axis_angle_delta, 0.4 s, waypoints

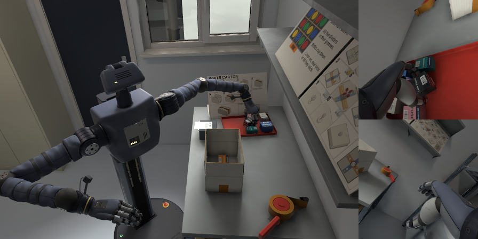R 479 -262 286, 35 35 -87, 62 61 50, 88, tips 15 -5 124, 21 99 125, 4 99 125, -13 99 122, -28 99 105. L 187 783 46, 0 0 -100, -98 18 0, 62, tips 15 -8 124, 24 -85 125, 6 -85 125, -10 -40 66, -21 -39 59. Base. Camera 1068 -416 1095, -67 47 -57, 62 78 -8

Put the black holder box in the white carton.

right position: 0.0 0.0 0.0; gripper: 8.9; thumb: 0.1 0.0 0.0; index: 0.1 0.1 0.0; middle: 0.0 0.0 0.0; ring: 0.0 0.0 0.0; little: 0.0 0.0 0.0
left position: 0.0 0.0 0.0; gripper: 5.0; thumb: 0.0 -0.7 0.0; index: 0.0 0.7 0.0; middle: 0.0 0.6 0.0; ring: 0.0 0.0 0.0; little: 0.0 0.0 0.0
base: 0.0 0.0 0.0
